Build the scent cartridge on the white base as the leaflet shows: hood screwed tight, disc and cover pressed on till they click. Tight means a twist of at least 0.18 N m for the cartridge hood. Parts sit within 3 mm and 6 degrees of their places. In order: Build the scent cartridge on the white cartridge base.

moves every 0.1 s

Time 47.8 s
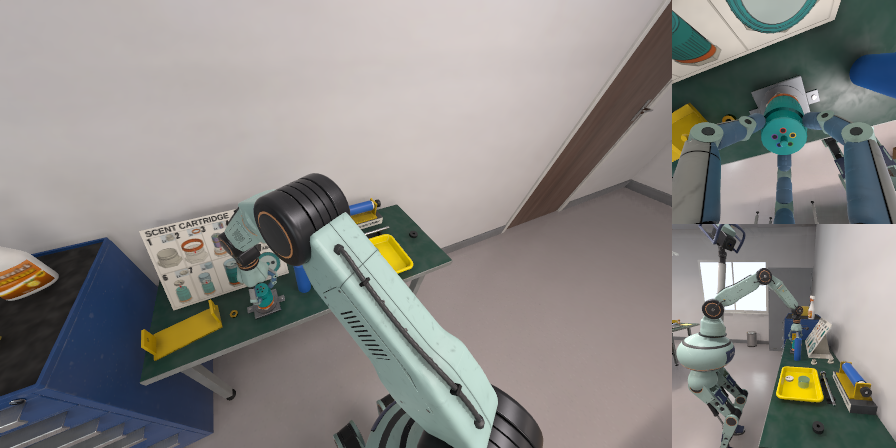C542 R432668351500600500590500456050t500467646i529516646m471517646e485550310

R500500500500485499500m498501500
R500500500500469500500t500499500i501501500
R500500500500455500500t500498500i501501500m499501500
R500500500499450500500m499501500
R500500500499449500500t500498501m499500501
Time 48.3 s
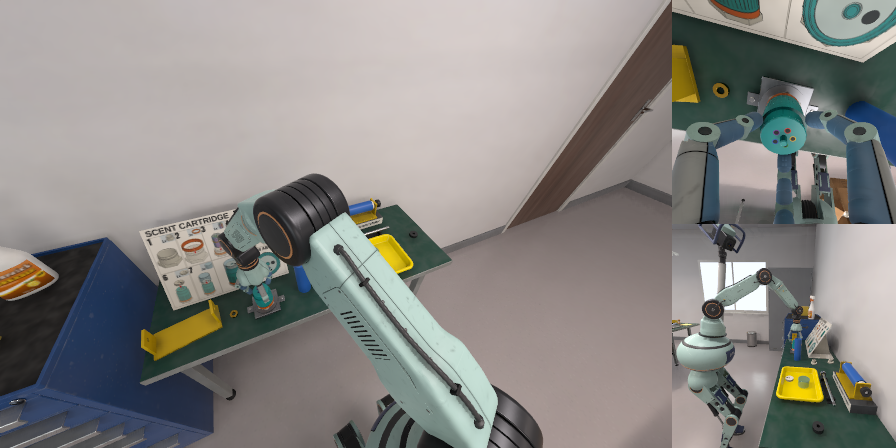C542 R432668351500600500598500519056t500464646i532518646m469519646e485550310

R500500501500450500500
R500500500500449500500m499500500
R500500500500449500500
R500500500500450500500
R500500500499449500500
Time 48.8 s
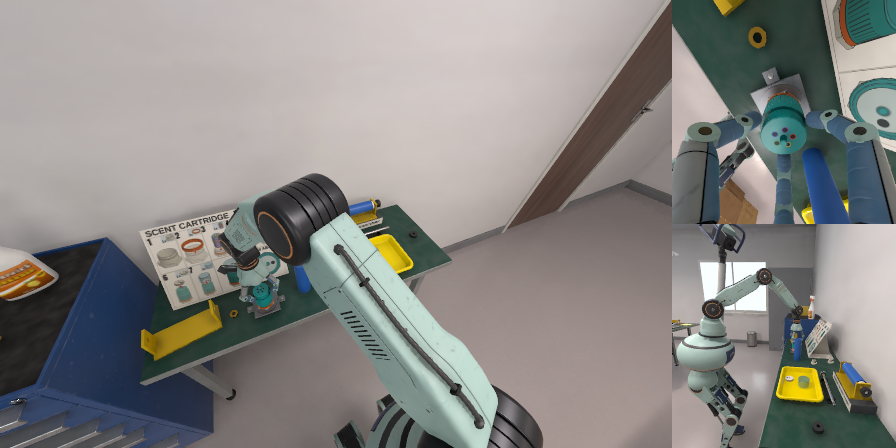C542 R432668351500600500540500592058t500463647i532518646m468519646e485550310

R500500500499448500500
R500500500500449500500
R500500500500449500500
R500500500500449500500
R500500500500449500500
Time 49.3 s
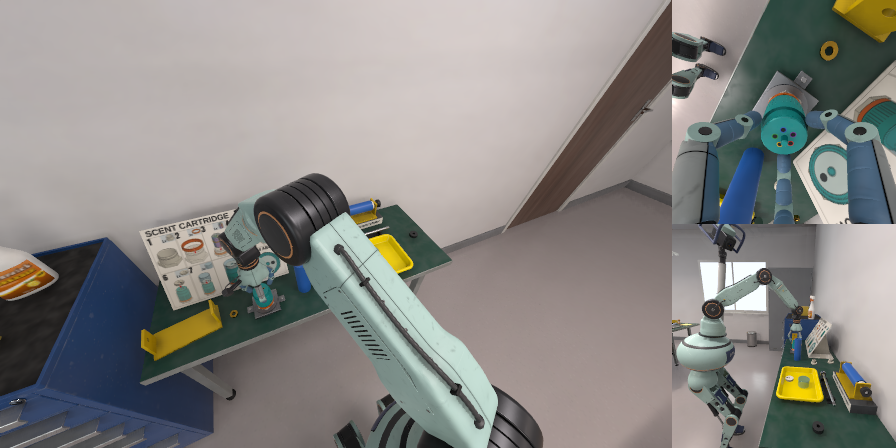C542 R432668351500600500445500584058t500463647i532518646m468519646e485550310

R500500500500449500500
R500500500500449500500
R500500500500449499500
R500500500500449499500
R500500500499448500500
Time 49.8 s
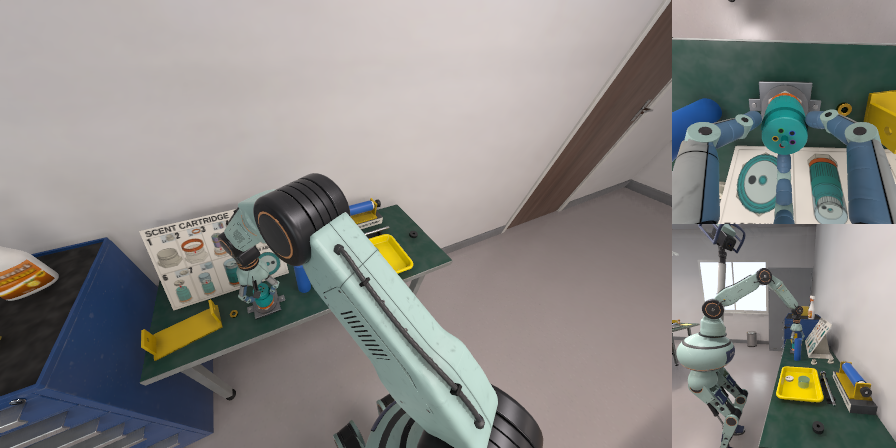C542 R432668351500600500400500500058t500463647i532518646m468519646e485550310

R500500500499452500500t500506500i496498501m504498501
R500500500500466500500
R500500500500482500500t500506499i496498500m504498500
R500500500500493500500t500506500i495497500m505497500
R500500500500498500500t500501500i495497500m505497500
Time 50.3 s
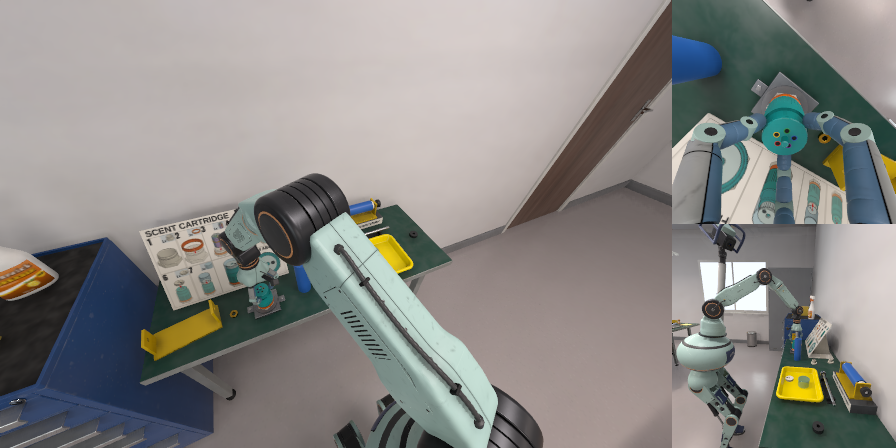C542 R432668352500600500414500449049t500468647i528516647m471517647e485550310

Rt500504499i494497498m506496498
Rt500512495i484491493m516491493
R500501500500504500500t500521491i475486487m525486487
R500501500500523500500t500522491i474485486m527485486
R500501500500544500500m527484486
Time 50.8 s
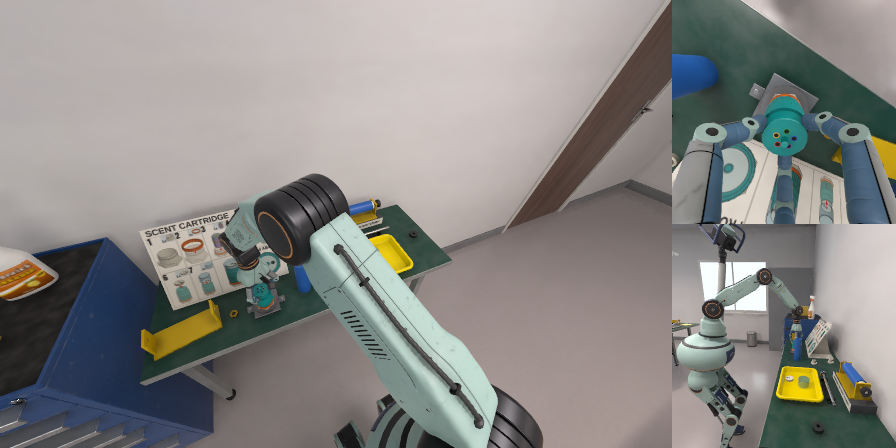C542 R432668351500600500404500471044t500471646i526515646m474516646e485551310

R500501500501553500500
R500501500501553500500m525483486
R500501501500554500500m525483487
R500501501500554500500
R500501501500554500500
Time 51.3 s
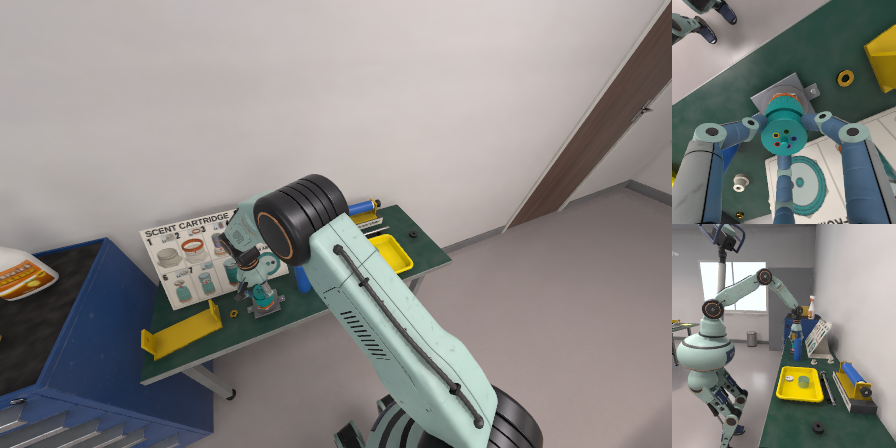C542 R432668351500600500426500567044t500470646i526515646m473516646e485551310

R500501501500556500500
R500501501501555500500
R501501500501555500500
R501501500501554500500
R501501501500555500500
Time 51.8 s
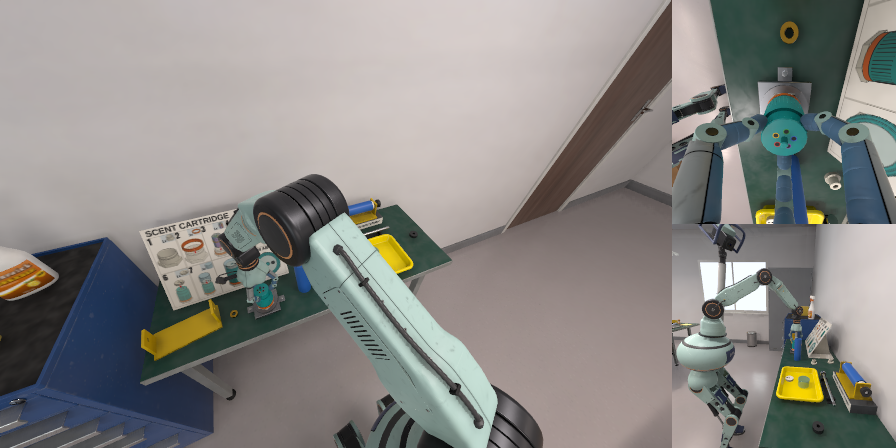C542 R432669351500600500521500598044t500470646i526515646m473516646e485551310

R500501501500555500500
R501501501501555500500
R501501500501556500500
R501501500500554500500
R501501500500554500500
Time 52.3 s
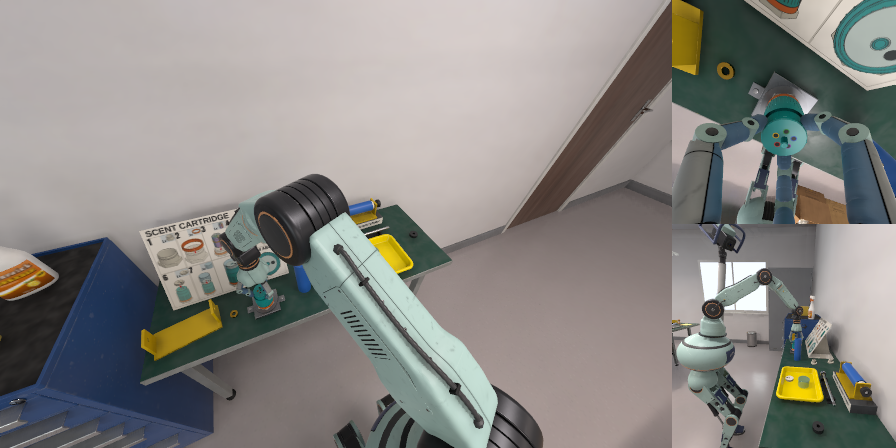C542 R432669352499600500595501530044t500470646i526515646m473516646e485551310

R500501500500553499500t500516494i480490491m520487491
R500501500500552499500t500506498i493496498m507495498
R501501500501548499500t500499500i501500500m499501500
R501500500501530500500t500497500i503501500m498502500
R500499500500509500500t500496500i504503500m496503500
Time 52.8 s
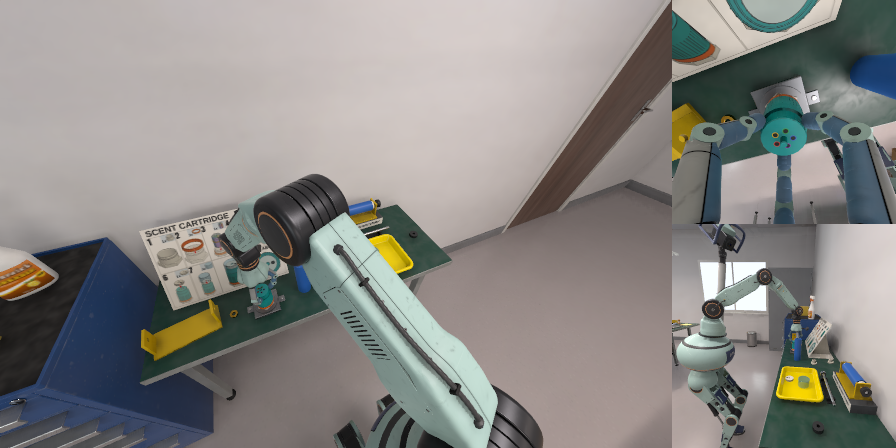C542 R432669351500600500590500456050t500467646i529515646m471517646e485551310

R500499500500495500500t500495500i505504500m495503500
R500500500500485500500t500496500i504503500m497501500
R500500500500469500500i502502500
R500500500500455500500
R500500500500450500500
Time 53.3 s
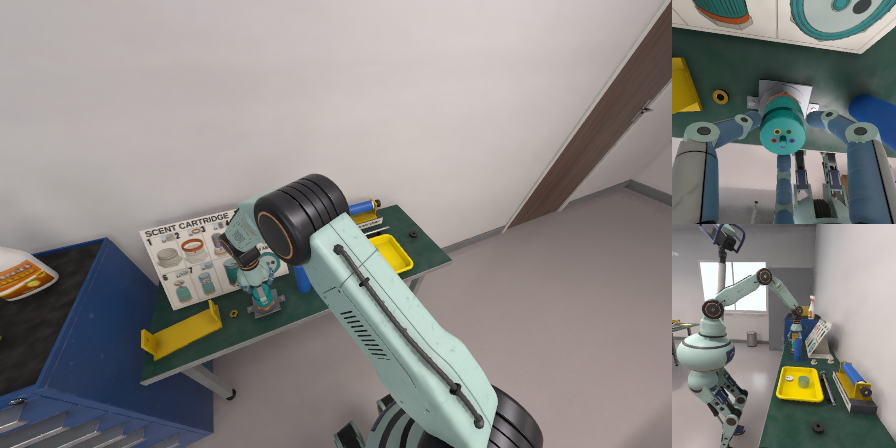C542 R432669351500600500600500509059t500462646i532519646m467519647e485551310

R500500500500449500500
R500500500500448500500
R500500500500448500500
R500500500500449499500
R500500500500448499500
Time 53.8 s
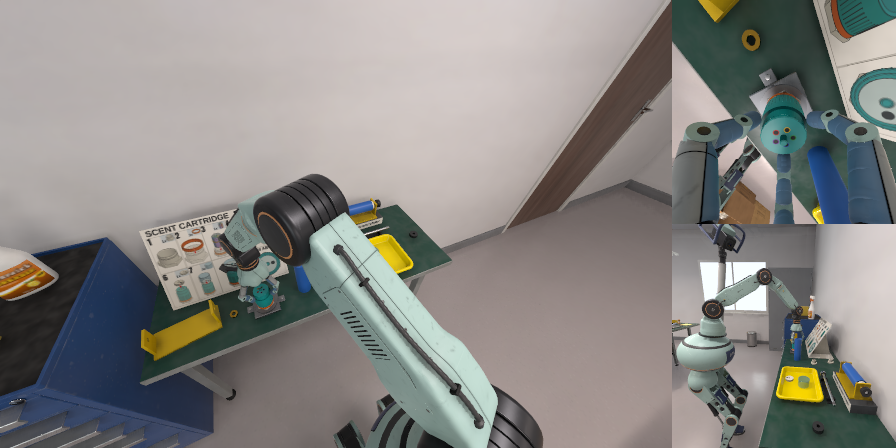C542 R432669351500600501548499588059t500462646i532519646m467519647e485551310

R500500500499449500500
R500500500499448500500
R500500501500449500500
R500500500500450500500
R500500500500448500500
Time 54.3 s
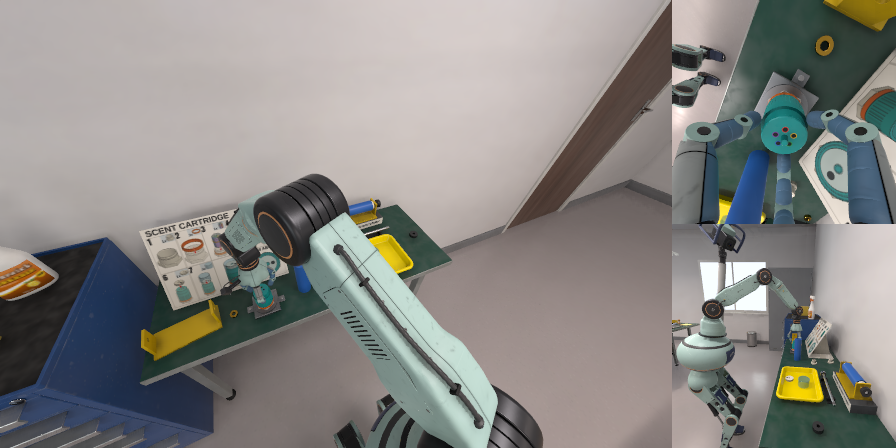C542 R432669351500600500454500589059t500462646i532519646m467519647e485551310

R500500500500449500500
R500500500499448500500
R500500500499448499500
R500500500500448500500
R500500500500449500500
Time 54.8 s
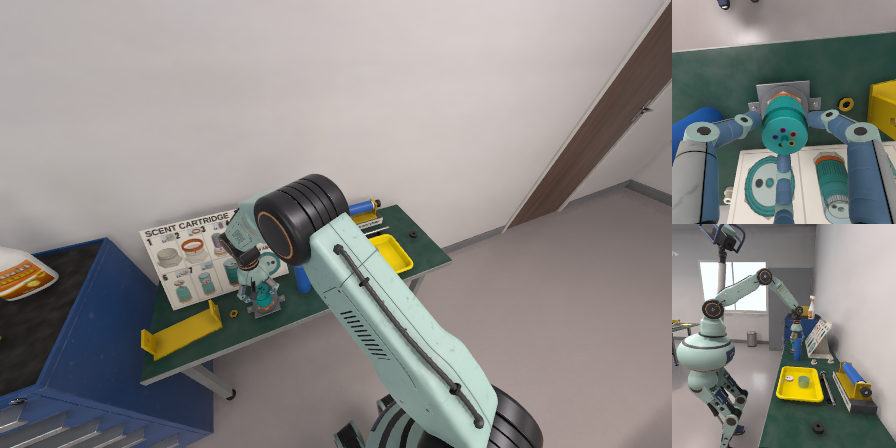C542 R433668351500600500401500511059t500462646i532519646m467519647e485551310

R500500500500449500500
R500500500500451500500t500504500i496498500m504498500
R500500500500466500500
R500500500500481500500t500504500i496498500m504498500
R500500500500492500500t500504500i496498500m504498500
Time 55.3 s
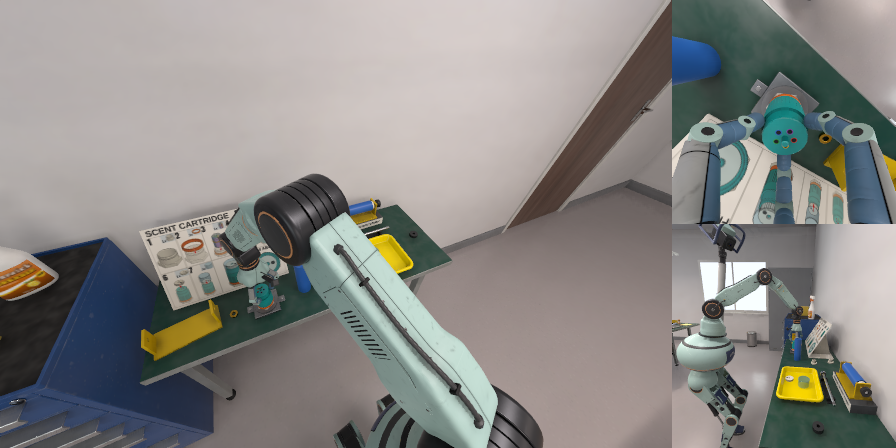C542 R432668351500600500414500449051t500467646i529517646m471517647e485551310

Rt500504500i496497500m504498500
Rt500504500i501500500m501500500
Ri496497499m505497499
R500500500500504500500t500511496i485491494m515491494
R500501500500523500500t500518493i475485488m525485488
R500502500500543500500t500521491i472484486m527484486
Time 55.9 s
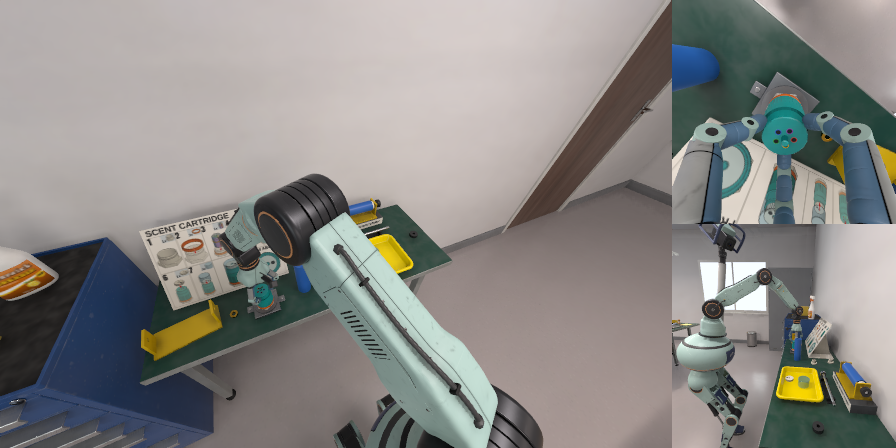C542 R432669351500600500407500462045t500470646i527516646m474515646e485551310

R500501500500553500500
R500501500500554500500
R500501500500555500500
R500501500500555500500
R500501500500555500500
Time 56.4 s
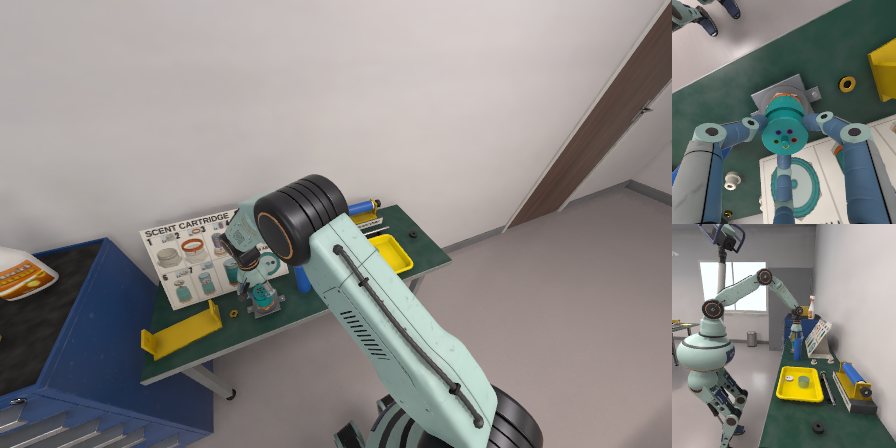C542 R432669351500600500414500551044t500470646i527516646m474515646e485551310

R500501500500554500500
R500501501501554500500
R500501501501555500500
R500501501500554500500
R500501501500555500500
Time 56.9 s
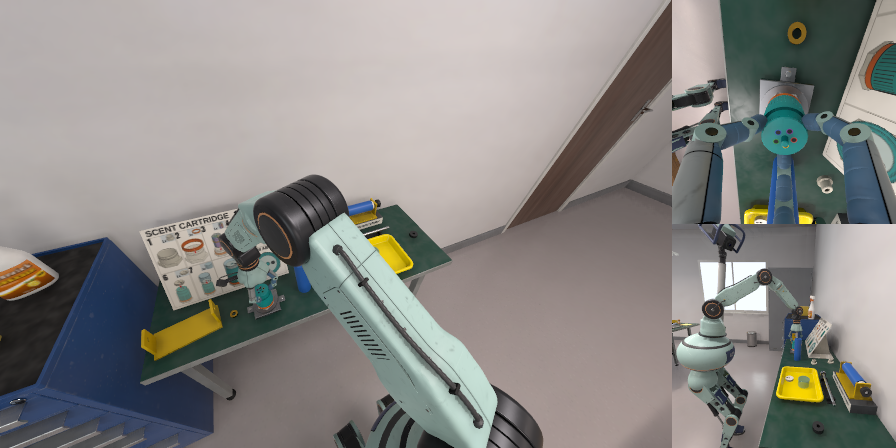C542 R432669351500600500501500600044t500470646i527516646m474515646e485551311

R500501501501554500500
R500501500501555500500
R500501500500553500500
R500501501500548500500
R501501501501539500500
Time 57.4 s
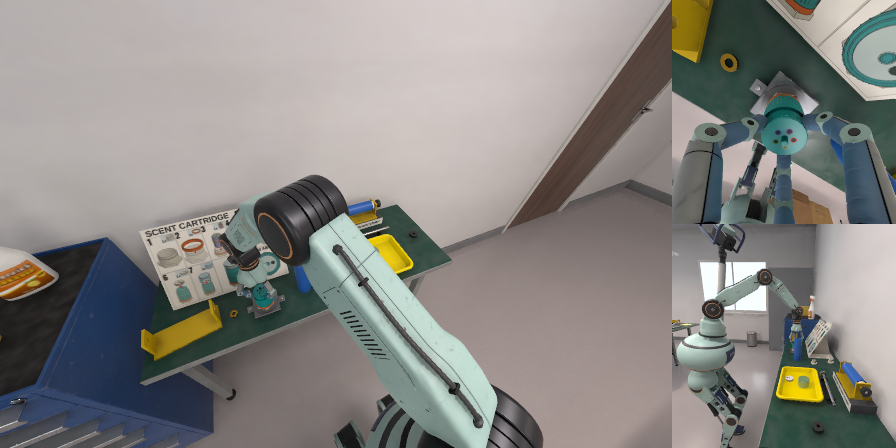C542 R432669351500600500590500544044t500470646i527516646m474515646e485551311

R501501500501530500500
R500501500500526499500
R500501501500525499500i473486487m525485487
R501501501500525500500
R501501501500524500500i471488487
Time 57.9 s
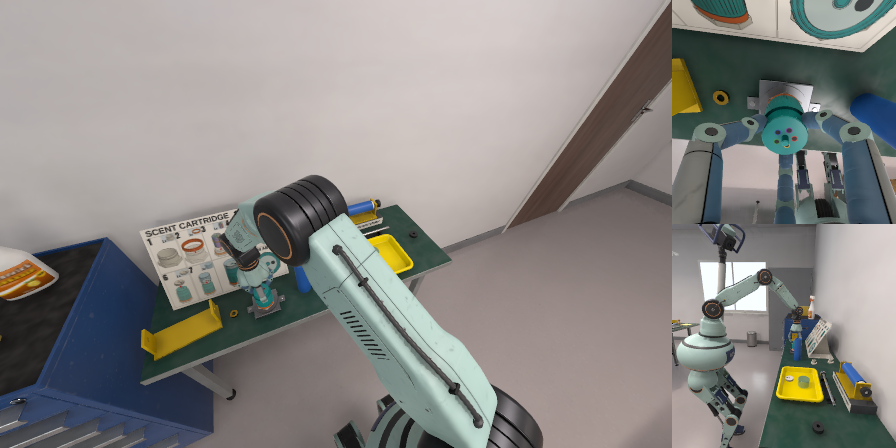C542 R432669351500600500600500498044t500470646i529514646m476517646e485551311

R500500501500493500500i470490487m521482488
Ri468493486m519479488
hold
Ri472489487m524482487
hold
Rt500514495i481492493m516488493
Rt500503499i495498499m504497499
Rt500498500i501501500m499501500
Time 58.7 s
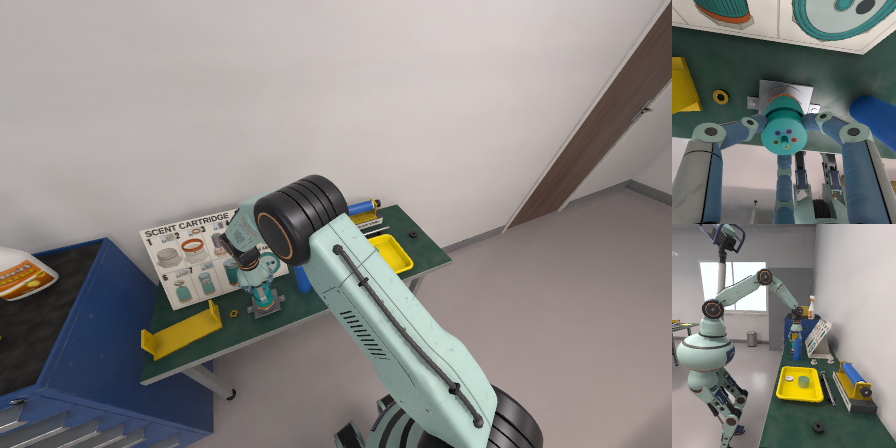C542 R432669351500600500600500500046t500469646i527515646m474516646e485551311

Rt500497500i503502500m497501500
Rt500494500i505504500m494503500
R500499500t500492500i506504500m493503500
R500496500t500494500i504503500
R500492500t500498500m497501500
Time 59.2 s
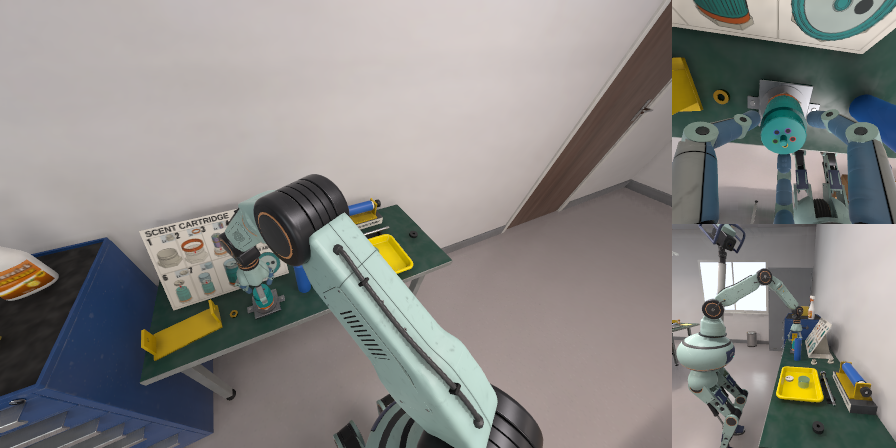C542 R432668351500600500600500500062t500460646i534519646m467519646e485551310

R500487499
R500479500
R501470501t500504500i496498500m504498500
R506458502500499500500
R515451505500496500500t500504500i496497500m504498500
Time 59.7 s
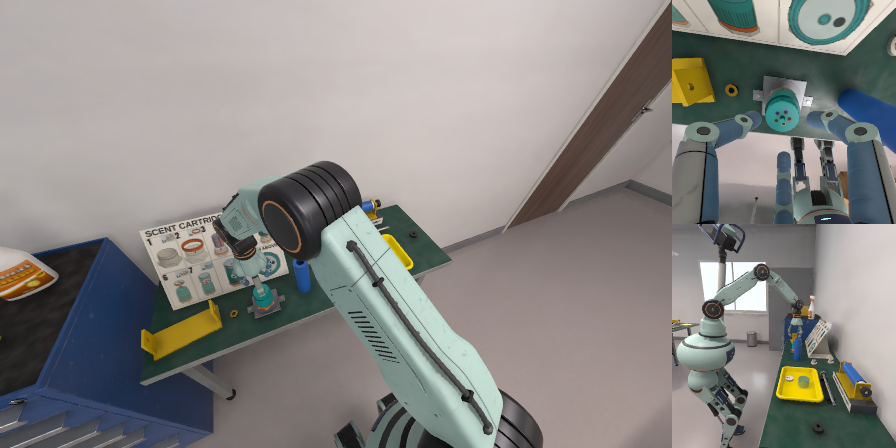C542 R433654352499600500600501500057t500463646i532519646m468518646e490543307

R531458510500492499500i497498499m504498499
R544468515500489499500t500500501i500499500m501500500
R552483518499488499500t500504499i494496498m506496498
R557493520499487499500t500501500i500500501m500500501
R556502519500486500500t500505499i495497499m505497499
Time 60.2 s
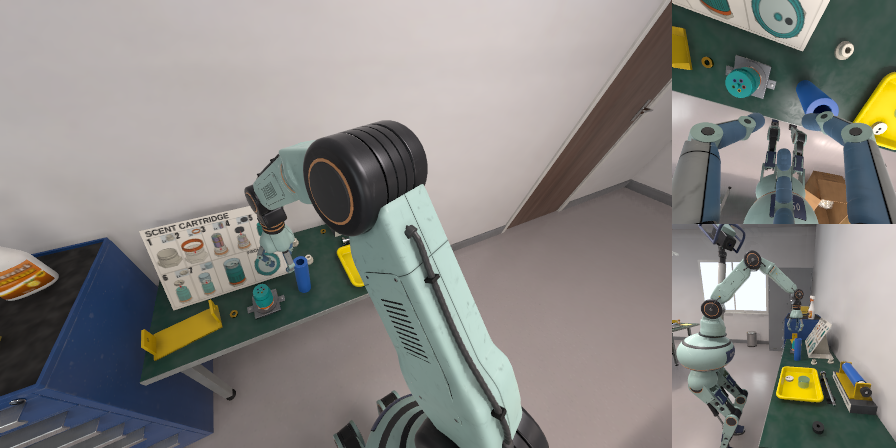C542 R458639360500600500598500520047t500467646i527515645m473516646e506530305

R556506519500485500500t500499501i502502501m498501501
R557507519500484499500
R557507519500484499500
R557507519500484499500
R556507519500484499500
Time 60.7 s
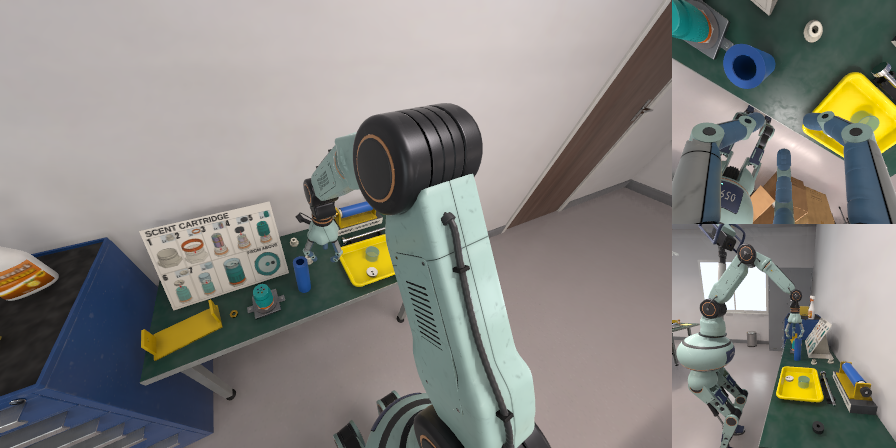C542 R486643370499600500589501546050t500466647i529517646m472516646e518528309

R557508519500484499500
R557509519500485499500
R555512519500486499500
R553519518500486499500
R545532515500488500500
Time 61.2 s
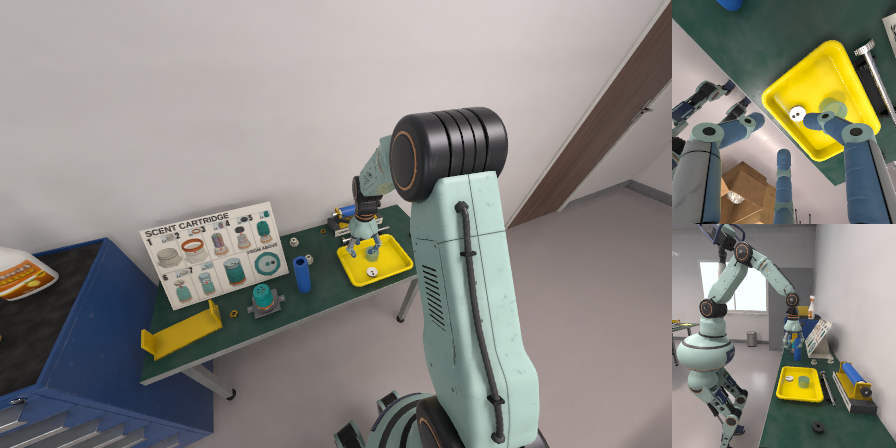C542 R517648381500600499572501569051t500466647i529517646m471516646e529531317

R535543512501490500500
R524551508501492499500
R514550505501496499500
R506540502
R501527500
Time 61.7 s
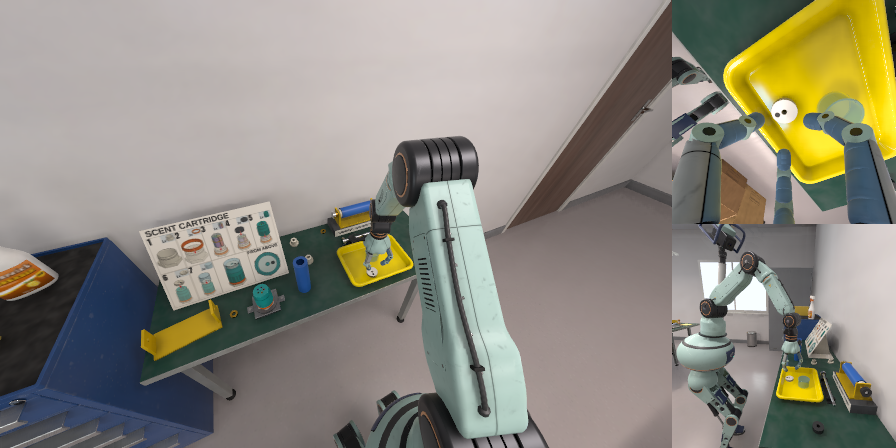C542 R532672386500600499561500579051t500466647i529517646m471516646e534545331

R499513500500499500500
hold
R500500500
hold
R500502500
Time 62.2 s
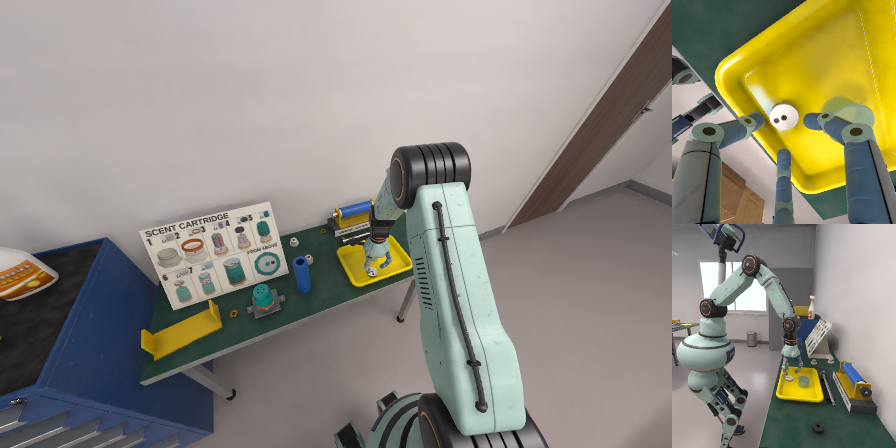C542 R532677386500600499561500579051t500466647i529517646m471516646e533547332

R501509499
R501516499
R501519499
R500519500
R500516500501500500500
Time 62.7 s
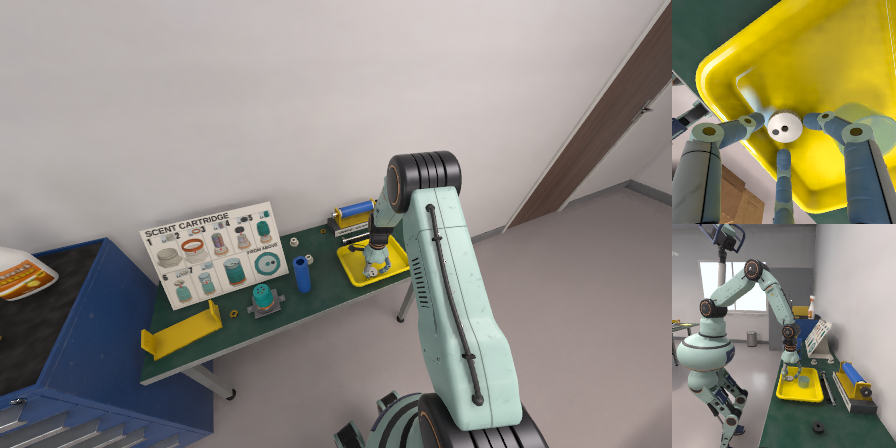C542 R532686386500600499561500579051t500466647i529517646m471516646e533552336

R500511500t500506500i496498500m504498500
hold
R500501500t500506500i496497500m504498500
Rt500506500i496497500m504498500
Rt500506500i496497500m504498500
Rt500502499i498499499m502499499
